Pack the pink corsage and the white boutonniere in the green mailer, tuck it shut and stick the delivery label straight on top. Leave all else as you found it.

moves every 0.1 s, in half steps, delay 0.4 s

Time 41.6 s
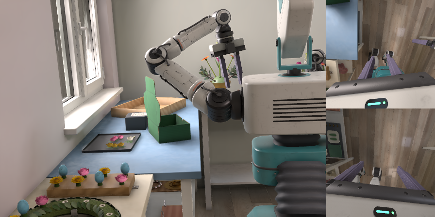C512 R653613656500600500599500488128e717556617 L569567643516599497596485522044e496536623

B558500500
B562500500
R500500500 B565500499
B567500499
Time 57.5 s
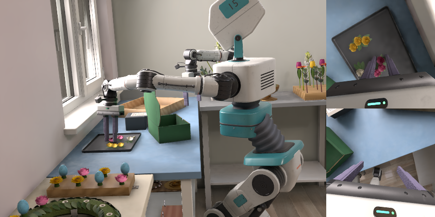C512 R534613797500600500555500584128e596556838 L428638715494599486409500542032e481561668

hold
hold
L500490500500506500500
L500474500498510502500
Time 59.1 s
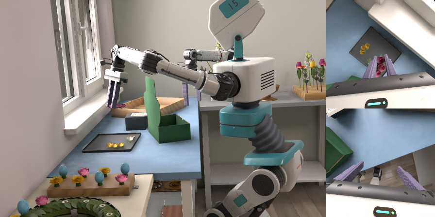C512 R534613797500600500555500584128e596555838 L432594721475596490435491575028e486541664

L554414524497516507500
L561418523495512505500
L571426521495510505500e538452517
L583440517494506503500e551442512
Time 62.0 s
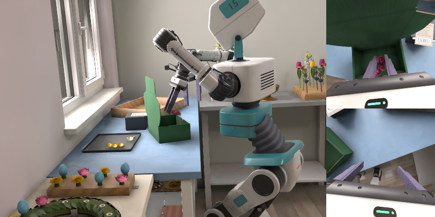C512 R534613797500600500555500584128e596556838 L498610738457589488474500597027e503520682

L496500499506500476500
L493504497505500483500
L493506497502500491500
L498504498501500496500
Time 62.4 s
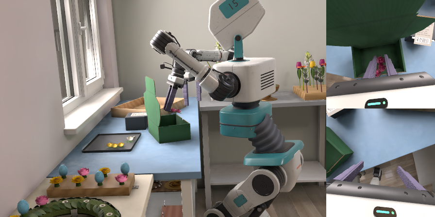C512 R534613797500600500555500584128e596556838 L497609738466594491474500597027e499522676

hold
hold
L498512500
L494526499
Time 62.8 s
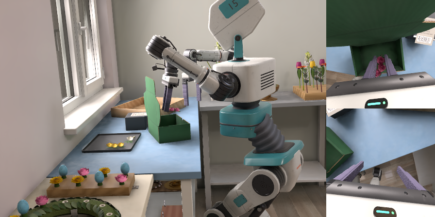C512 R534613797500600500555500584128e596556838 L496609738479598494474500597027e495527670

L491546498500498500500
L491560496e487518509
L491568496e488520512
L493568497
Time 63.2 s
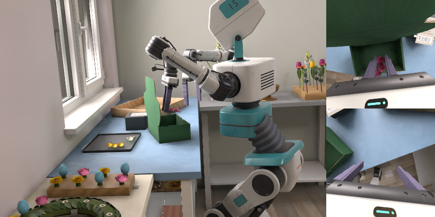C512 R534613797500600500555500584128e596556838 L496610738480598495474500597027e495527670

L496556499
L498540500
L500530500
L500528500
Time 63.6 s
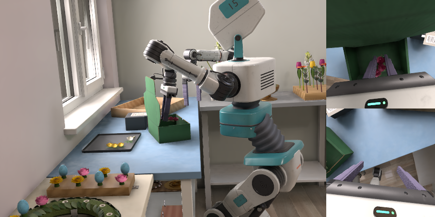C512 R534613797500600500555500584128e596555838 L494623737480598494473500596027e492532672

L500522500
L500516500500500500516
L500508500
hold
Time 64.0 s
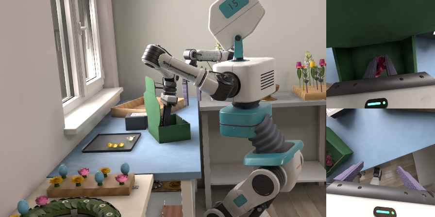C512 R534613797500600500555500584128e596556838 L493633737480598494473500596027e490536674

hold
hold
L500500500
hold
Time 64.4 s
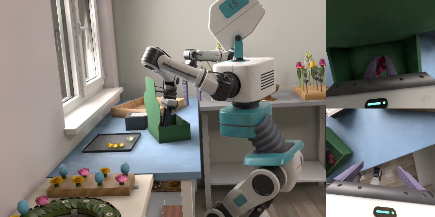C512 R534613797500600500555500584128e596556838 L493637737480598494473500596027e489538676

hold
hold
hold
L502488500502496500500
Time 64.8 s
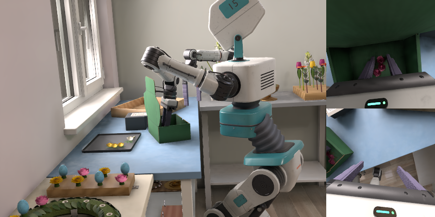C512 R534613797500600500555500584128e596556838 L493637737480598494473500596043e489538676

L504470497504492499500
L507442495506488499500e513470471
L512420488508484498500e518462458
L515406483508486498500e520464445
L516402479507490497500e523468441
L513400475507492497500e525472440
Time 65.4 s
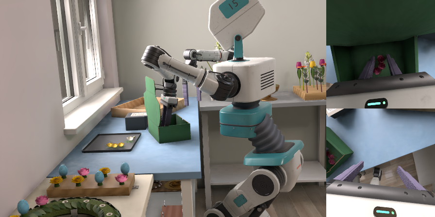C512 R534613797500600500555500584128e596556838 L494632736481598496469498595043e489537674

L511400473507492497500e525476440
L509400472507494497500
L506402470507496497500
L502404467507494497500
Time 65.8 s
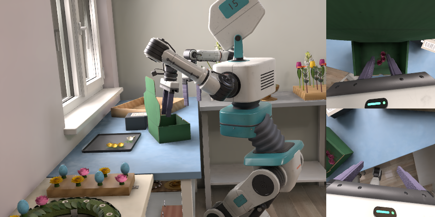C512 R534613797500600500555500584128e596556838 L497611732483598500460493591043e494529662

L495404464507494497500
L489404463509494494500e522496457
L482408461509492492500e521496461
L469414457508488490500
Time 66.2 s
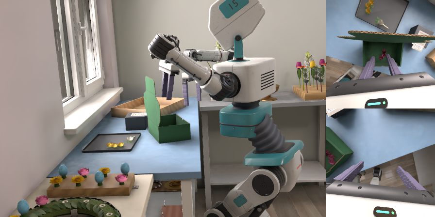C512 R534613797500600500555500584128e596556838 L499588726485599507456487589043e499525648

L457424455508486490500
L438450455506480489500
L424480456504474487500
L417518463501472485500
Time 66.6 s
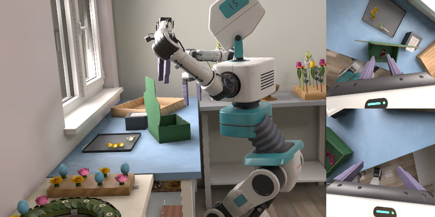C512 R534613797500600500555500584128e596556838 L496567717489599513450483585043e504524638

L420548475498470488500e485524495
L428570485494470491500e485522499
L437582492495472493500e482524501
L444590497493474495500e480526504
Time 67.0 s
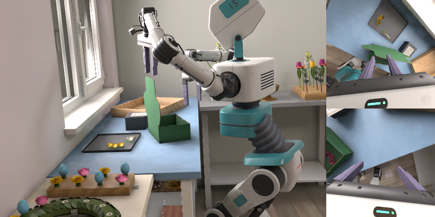C512 R534613797500600500555500584128e596556838 L481558707497598517435485574043e503528633

L451594501493476497500e481524508
L460596506493478497500
L463598509493478497500
L468598512492480500500
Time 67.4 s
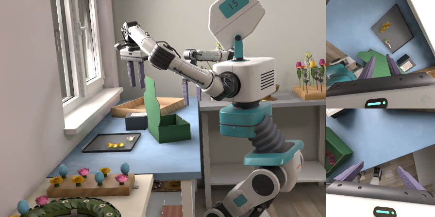C512 R534613797500600500555500584128e596555838 L466575704502599513419494558043e499534633

L472598516492480502500
L478598521492480502500
L482598524494482501500
L488592531494486503500
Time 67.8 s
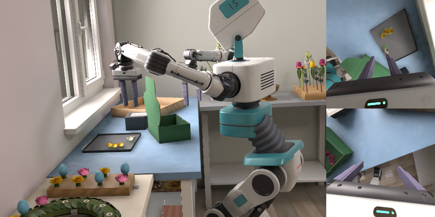C512 R534613797500600500555500584128e596556838 L457597705503600508410499544043e494539636

L492580534494488503500
L498556531498492502500
L501530524500496502500
L501512514
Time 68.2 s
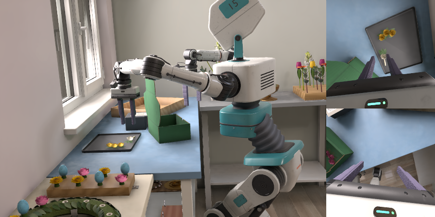C512 R534613797500600500555500584128e596556838 L452619710502600502405501530043e489545643

hold
hold
hold
L500500500500496500497
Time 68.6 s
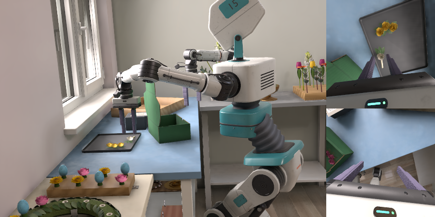C512 R534613797500600500555500584128e596556838 L452629716500600500403500525043e486548650

L500502500500490500496
L498508502500482500500
L498514502500478500500
L498522500500484500497
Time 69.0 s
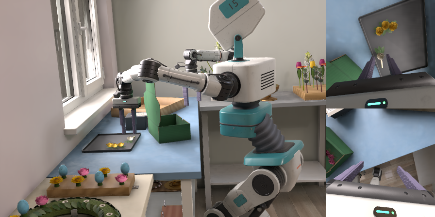C512 R534613797500600500555500584128e596556838 L452629716500600500403500525043e486548651

L498530500
L500530500500498500497
L500526500
L500516500500500500497
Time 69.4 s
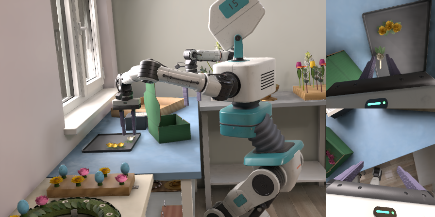C512 R534613797500600500555500584128e596556838 L451632717500600500401500512036e485549651

hold
hold
hold
hold
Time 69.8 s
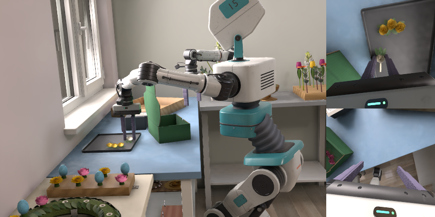C512 R534613797500600500555500584128e596556838 L451638717500600500400500510032e484552652

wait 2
L498490500500502502500
L494472503501504504500
L487442509503508507500
L482418512504510511500e511466496
L482406514505512513500e516458497
L483400518503512516500
L487398517503510518500
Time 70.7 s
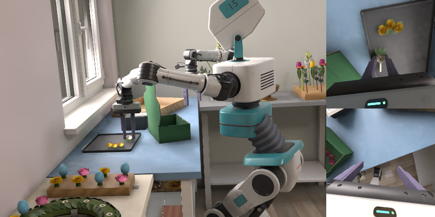C512 R534613797500600500555500584128e596556838 L451635717499600500401499511032e485551652

L491396516501510518500
L496396513499512516500e521458502
L503398514499512516500e521456504
L511398514499512516500e524458506
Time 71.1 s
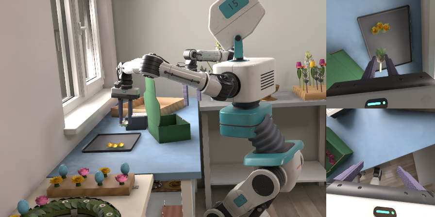C512 R534613797500600500555500584128e596556838 L447615720488599504403488520032e488543650

L517400513497512517500e524460510
L525402512495512515500e527458511
L535404512492512514500
L545410512490512512500
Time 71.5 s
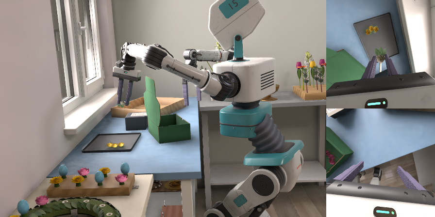C512 R534613797500600500555500584128e596555838 L446591723476597507407475528032e492534650

L553416512490512512500
L565426512489514508500
L578438511487514505500e537460523
L588458513485516499500e538462525
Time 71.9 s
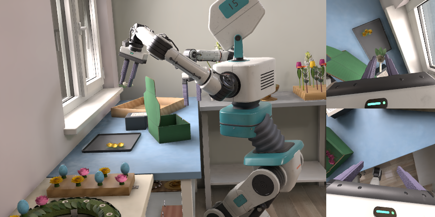C512 R534613797500600500555500584128e596555838 L452569726465593506414465538032e498524653

L596478514485516495500
L596510514484518489500
L592540513485520485500
L578566511486522480500
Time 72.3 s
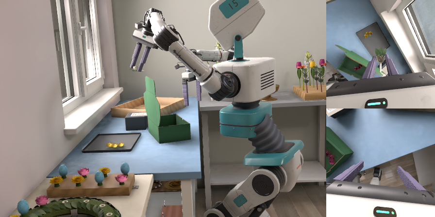C512 R534613797500600500555500584128e596556838 L466552729459591502421463549032e505516657

L563584508490522480500
L547596501494522479500e470526494
L536600495494524481500e469530488
L524600489495526483500e464538485
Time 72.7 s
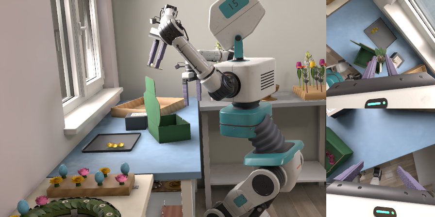C512 R534613797500600500555500584128e596556838 L488554732465594496427475564032e509512662

L515600485497528486500e462542481
L510600476498530488500e464544474
L506598468497532493500
L503588463495532497500
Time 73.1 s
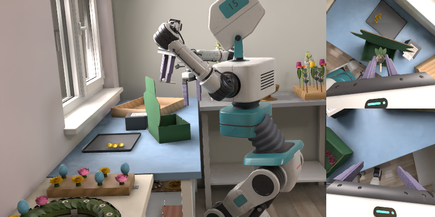C512 R534613797500600500555500584128e596556838 L499574732478597495438490577032e504517662

L501574461496528499500
L500552469498522498500
L500530482498514498500
L500512492
